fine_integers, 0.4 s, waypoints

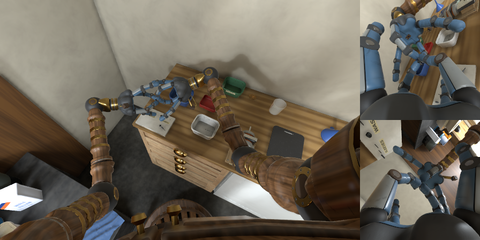R 668 -29 198, -2 93 -37, 0 37 93, 1, tips 0 -10 162, 115 0 177, 0 11 162, -121 0 175. L 669 -13 195, 2 -99 -17, -100 -2 0, 6, tips 0 13 178, 117 0 176, 0 -13 178, -119 0 176. Base. Head -13 58. Camera 104 -15 910, 51 -12 -85, -22 -98 0
66843,-2860,19772,213,-25900,-17558,93,0,-1002,16208,11537,2,17676,-5,1051,16216,-12078,1,17546,66856,-1349,19465,13522,-13157,11378,623,0,1277,17791,11659,1,17609,25,-1306,17834,-11938,1,17593,0,0,0,-2224,10204

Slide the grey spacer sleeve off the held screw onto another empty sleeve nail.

67003,-6398,21149,-27,-25955,-17540,0,0,-671,16016,11527,2,17684,0,463,15825,-12052,1,17560,67064,-853,19475,13537,-13155,11442,0,0,112,17084,11634,1,17619,27,518,16711,-11897,1,17614,-3,0,1,-2212,10196
